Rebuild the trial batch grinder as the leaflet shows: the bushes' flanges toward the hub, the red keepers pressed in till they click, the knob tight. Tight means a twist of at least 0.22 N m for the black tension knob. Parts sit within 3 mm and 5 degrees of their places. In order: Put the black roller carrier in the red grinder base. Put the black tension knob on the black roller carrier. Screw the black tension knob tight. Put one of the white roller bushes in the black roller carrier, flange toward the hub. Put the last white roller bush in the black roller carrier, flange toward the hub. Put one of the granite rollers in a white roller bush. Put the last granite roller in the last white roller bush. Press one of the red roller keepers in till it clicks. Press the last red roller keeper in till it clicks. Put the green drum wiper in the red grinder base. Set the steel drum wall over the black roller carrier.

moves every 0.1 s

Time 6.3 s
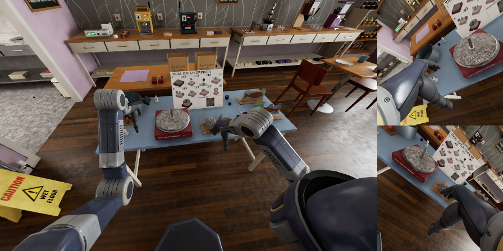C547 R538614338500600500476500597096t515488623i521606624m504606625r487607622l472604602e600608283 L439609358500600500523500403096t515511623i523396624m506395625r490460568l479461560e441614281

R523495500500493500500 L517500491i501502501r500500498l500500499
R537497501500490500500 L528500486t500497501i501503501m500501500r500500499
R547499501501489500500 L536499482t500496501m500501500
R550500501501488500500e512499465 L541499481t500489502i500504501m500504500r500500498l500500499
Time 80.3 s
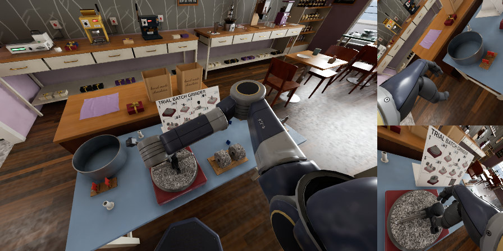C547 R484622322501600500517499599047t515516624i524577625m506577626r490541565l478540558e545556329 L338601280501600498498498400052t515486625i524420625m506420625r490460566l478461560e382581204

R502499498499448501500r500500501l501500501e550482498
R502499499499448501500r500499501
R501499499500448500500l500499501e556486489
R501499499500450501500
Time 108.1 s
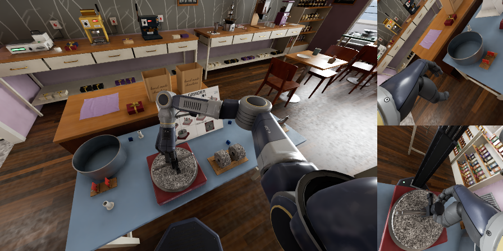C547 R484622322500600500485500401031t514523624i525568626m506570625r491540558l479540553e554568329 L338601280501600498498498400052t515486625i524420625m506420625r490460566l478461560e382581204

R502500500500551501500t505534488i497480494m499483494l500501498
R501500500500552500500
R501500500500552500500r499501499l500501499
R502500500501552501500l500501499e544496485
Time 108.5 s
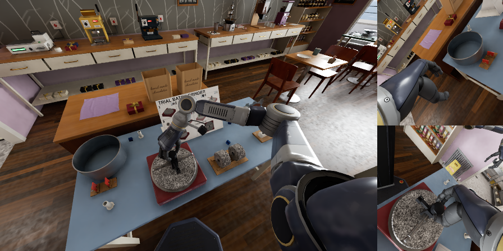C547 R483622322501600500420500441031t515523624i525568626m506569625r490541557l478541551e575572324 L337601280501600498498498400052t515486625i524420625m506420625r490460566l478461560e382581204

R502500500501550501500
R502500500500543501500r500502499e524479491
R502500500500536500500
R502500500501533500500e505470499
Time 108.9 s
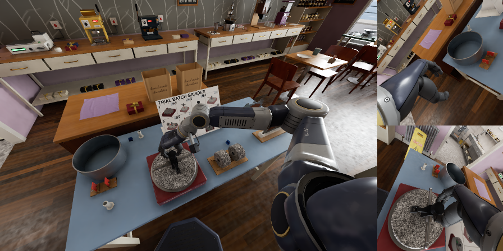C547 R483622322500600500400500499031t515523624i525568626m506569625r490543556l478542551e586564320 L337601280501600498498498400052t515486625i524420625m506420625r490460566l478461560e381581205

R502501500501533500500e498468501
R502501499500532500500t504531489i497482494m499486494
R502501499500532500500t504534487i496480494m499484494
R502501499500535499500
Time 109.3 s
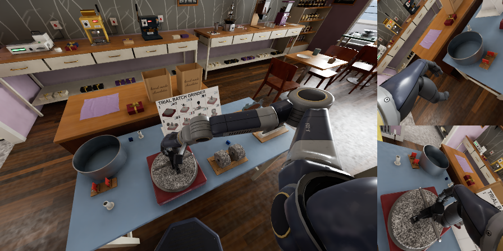C547 R483623322500600500411500546031t516523624i524569626m506569625r490543556l478542551e585556321 L337602280501600498498498400052t515486625i524420625m506420625r490460566l478461560e382581205

R502500500500540500500
R502500500501544500500e464514514
R502500500501548499500
R501500500500551499500e441513514
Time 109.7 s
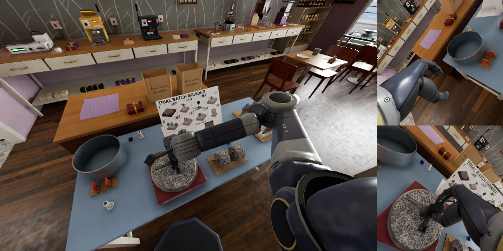C547 R483623322500600500461500592031t517523624i523569626m505569625r490543556l478542551e570563327 L337601280501600498498498400052t515486625i524420625m506420625r490460566l478461560e382581205

R501500500500552500500e439509509
R502501499500551500500e440493504
R502501499500551499500e444474500 Le499500502
R502500499500545499500e455470497
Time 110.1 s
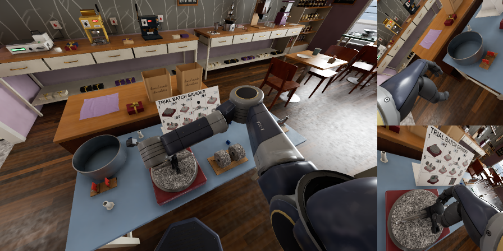C547 R484623322500600500536500593031t516523624i523568626m505568625r490543556l478542551e545560329 L337601280501600498498498400052t515486625i524420625m506420625r490460566l478461560e382581205

R502500499500526499500e476482497
Rt502534487i498481493m500486494
Rt501526492i498484495m501489496
Rt501529490i498483494m500488495
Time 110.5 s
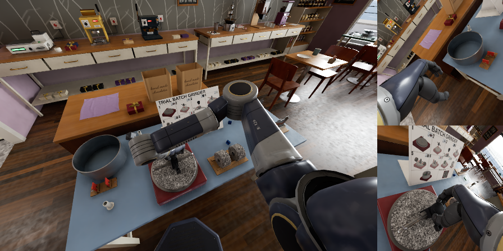C547 R484623322500600500549500587031t516523624i524568626m506568625r490543556l478542551e539555328 L338601280501600498498498400052t515486625i524420625m506420625r490460566l478461560e382581204

R502500499500500500500t501520495i499489497m500492497
Rt500505499i500497499m500498499
Rt500499500i500501500m500501500
Rt500498500i499502500m500502500
R501500499t500497500i499503500m499503500
Rt500496500i500506500m500505500r500499501l500500501
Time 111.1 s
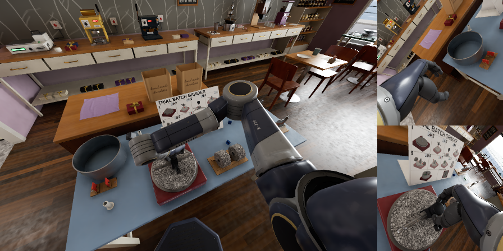C547 R484623322501600500549500587037t516520624i523571626m506571625r490543556l478542551e539555328 L338601280501600498498498400052t515486625i524420625m506420625r490460566l478461560e382581204

Rt499495500i500507500m500506500r500498504l500498504
Rt499497500i500505500l500499503
Rt499499500i500502500r500499506l501498505
Rm501501500r500499505l500500503
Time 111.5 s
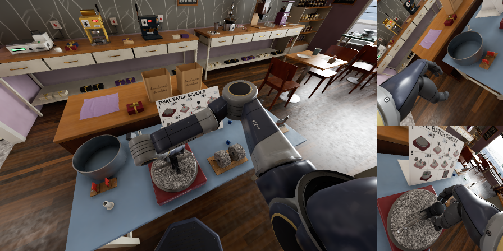C547 R484623322501600500549500587047t516516624i524578626m506577625r490541560l478540555e539555328 L337601280501600498498498400052t515486625i524420625m506420625r490460566l478461560e382581204

R501499500500494500500r500500504l500500503e503489500
R501499500500475500500r500500502l500500502e515475500
R502500499500457500500r500500502
R502500498500450500500l501500501
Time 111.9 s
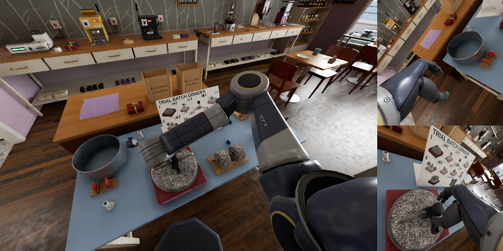C547 R484623322501600500515500599047t515516624i524578626m507577625r490541565l478540558e546548328 L338601280502600498498498400052t515486625i524420625m506420625r490460566l478461560e382581204

R502499499499450501500l501500501
R502499499499450501500r500500501e554489492
R501499499500450500500
R501499499500451500500e545485485
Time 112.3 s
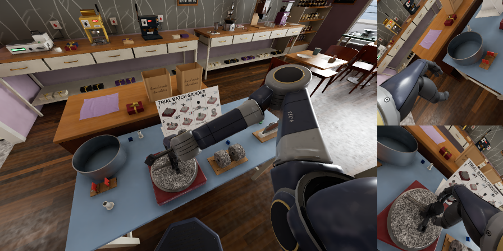C547 R483623322501600500443501582047t515516624i524578626m507577625r490540566l479540559e568543325 L337601279501600498498498400052t515486625i524420625m506420625r490460566l478461560e381581204

R501500499500454501500e533480484
R501499500500463502500e520482487
R501498500499472501500e511488492
R501499500499476501500e508498496
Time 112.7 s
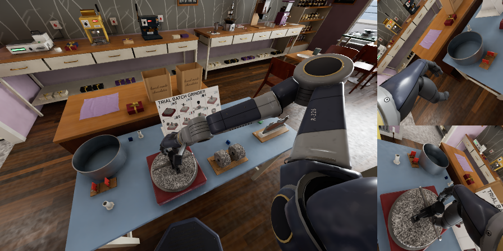C547 R484623321501600500407501537047t515516624i524578626m507577625r490540566l479540559e577536320 L337601280501600498498498400052t515486625i524420625m506420625r490460566l478461560e381581205

R500499501500476501500
R501500501500476501500
R501499500500475500500
R501500498500474500500
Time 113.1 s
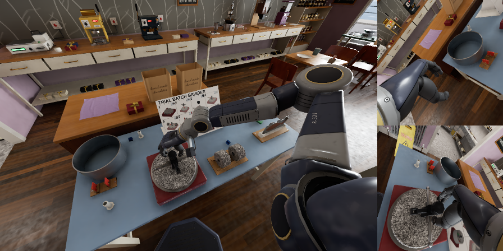C547 R483623322501600500400501502047t515516624i524578626m507577625r490540566l479540559e582543321 L337601280501600498498498400052t515486625i524420625m506420625r490460566l478461560e382581205

R501500498500472501500
R501500499500465500500e494538507
R501499499500456500500
R501500499500451500500e467524513
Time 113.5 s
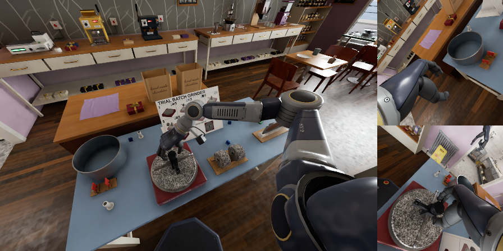C547 R483623322500600500413500451047t515516624i524578626m507577625r490540566l479540559e579561324 L337601280501600498498498400052t515486625i524420625m506420625r490460566l478461560e381581204

R501500499500450500500
R501499499500449500500e451505513
R501500499501449500500
R501500500501449500500e449497506
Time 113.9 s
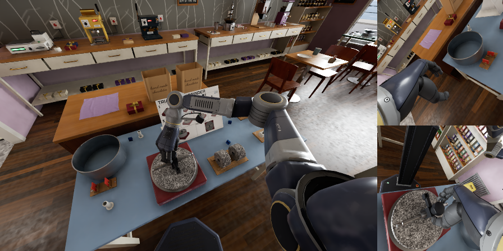C547 R483622321499600499472499404047t515516624i524578626m507577625r490540566l479540559e561564328 L337601279501600498498498400052t515486625i524420625m506420625r490460566l478461560e382581204

R501500500501451499500
R501499500501467499500
R502500500501487499500
hold
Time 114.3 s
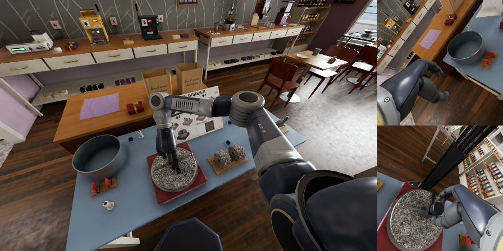C547 R484623322500600499520499402047t515516624i524578626m507577625r490540566l479540559e548564329 L338601279501600498498498400052t515486625i524420625m506420625r490460566l478461560e382581204

R502500500t500503500i500497500m500497500
Rt500505500i500494500m500495500
Ri500494500m500495500
Rt500504500i500494500m500495500
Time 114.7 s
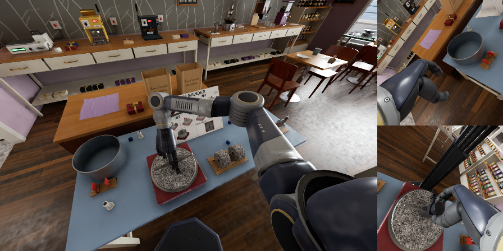C547 R484623322500600499520499402038t515520624i524573626m507573625r490540566l479540559e547564329 L337601279501600498498498400052t515486625i524420625m506420625r490460566l478461560e382581204

Rt500504500i500494500m500495500
Rt500504500i500499500m500499500
Ri500496499m500498499
Rt501517496i499490497m499492497r500500498l500500499
Rt502529490i498483495m499485494r500500497l500500497
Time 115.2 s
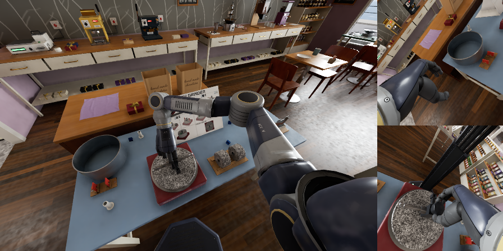C547 R484623322500600500520500402033t515523624i524570626m506571625r490540566l479540559e547564329 L337601279501600498498498400052t515486625i524420625m506420625r490460566l478461560e382581204

Rt503532489i497482495m499483494
Rt502523493i498486496m500488496r500500497l501500498
Rt502522493r500500497l501501498e498503500
Rr500500497l501501498e499514499
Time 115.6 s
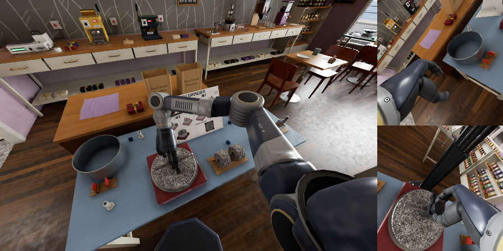C547 R484623322500600500520500402031t515524624i524569625m506570625r490540562l479540556e547564329 L337601279501600498498498400052t515486625i524420625m506420625r490460566l478461560e382581204

Rr500500497l500500498e499522498
R501499499r500500497l500500498e498523497
R501499499501507500500e506517497
R501499499501526500500r500501498l500501498e523510498
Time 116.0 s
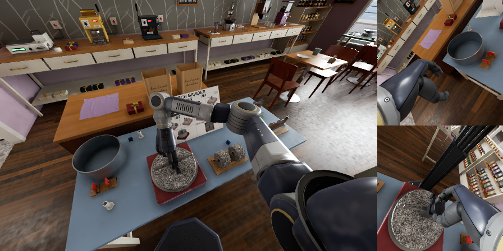C547 R484623322500600500516500401031t515523624i524569625m506570625r491540559l479540553e548573328 L337601279501600498498498400052t515486625i524420625m506420625r490460566l478461560e382581204

R501500499500543500500t502524493
R502500499500549501500t503528491i497484496m499486495r499501498e544512494
R502500500500549501500t503530490i497484495r499501499l500501499
R501500500500549500500t503533488i497482494m500484494e544508488
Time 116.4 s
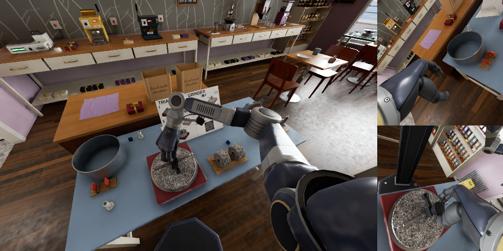C547 R483623322500600500449500414031t515524624i524569625m505570625r490541557l478542551e566578325 L337601279501600498498498400052t515486625i524420625m506420625r490460566l478461560e381581204

R501500500500549500500r500502499
R501500500501549500500e539501485
R501500500501548500500
R502500500500545501500e524490490
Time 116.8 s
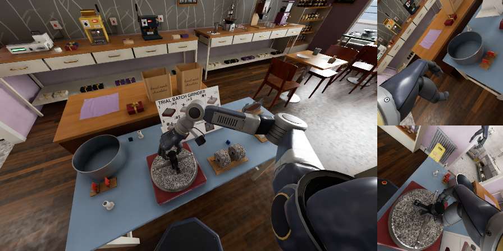C547 R483623322501600500404501471031t515524624i524569625m507570625r490543556l478542551e583579320 L337601280501600498498498400052t515486625i524420625m506420625r490460566l478461560e381581205

R502500500500542501500e516493493
R502500500500541500500
R502500500500541499500e496502502
R502500500500542499500
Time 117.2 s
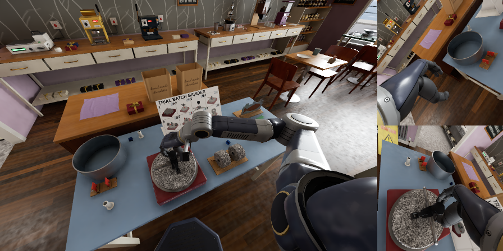C547 R483623322500600500405500532031t514524624i524569625m507570625r490543556l478542551e587577318 L337601280501600498498498400052t515486625i524420625m506420625r490460566l478461560e382581205

R502500501501544500500
R502500501501546500500t507532488
R502500501500548500500
R503499502500542500500e455508511
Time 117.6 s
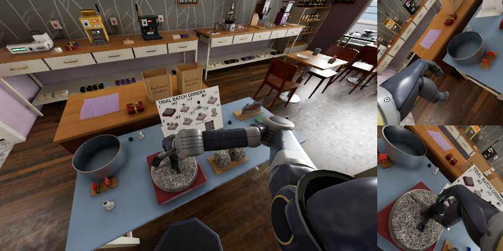C547 R483623322500600500447500585030t509524623i525568625m508571625r490543556l478542551e573583322 L337601280501600498498498400052t515486625i524420625m506420625r490460566l478461560e382581205

R503499501501523499500t513532488i497483495m498482493
R504499501501508499500
Rt518533488i497485495
hold
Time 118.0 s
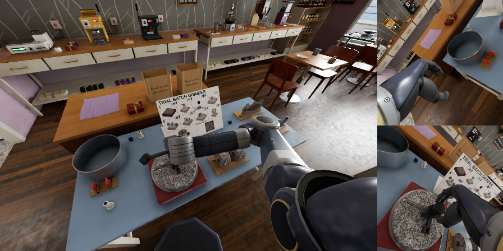C547 R483623321499600501464499593030t507524623i525566625m508571625r490543556l478542551e567584323 L338601280501600498498498400052t515486625i524420625m506420625r490460566l478461560e382581204

Rt512521495i497491498m498488497
Rt501504500i499498500m500498500
Rt499499500i500501500m500501500
R504500501t499498500i500502500m500502500
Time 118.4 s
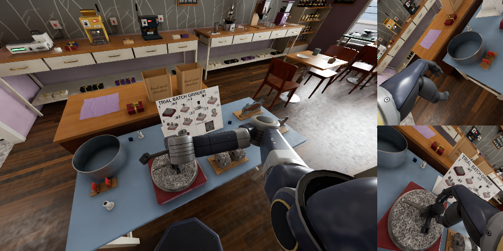C547 R483623322500600501465499594034t507522624i526569625m508572626r490543556l478542551e566584324 L338601280501600498498498400052t515486625i524420625m506420625r490460566l478461560e382581204

Rt499497499i499503499m500503499
Rt501494500i499506500m500506500r500499501l500499501
Rt505493500i499509500m499506500r500499502l500500503
Rt506495501i499507500m499503500r500498506l500499504
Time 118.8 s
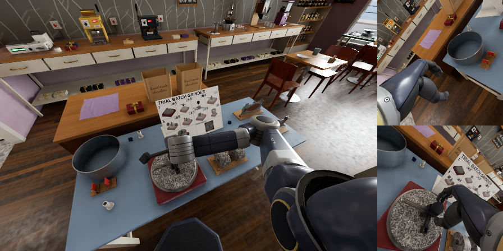C547 R484623322500600501465500594047t510516624i525577625m508578625r490542558l478542553e566584323 L337601280501600498498498400052t515486625i524420625m506420625r490460566l478461560e382581204

Rt506498501i499503500m499501500r500499504l501497504
Rm499500500r500499507l501498505
R501498499r500499505 L503500501
R501493499r500499503l500500502 L508502506500501501500
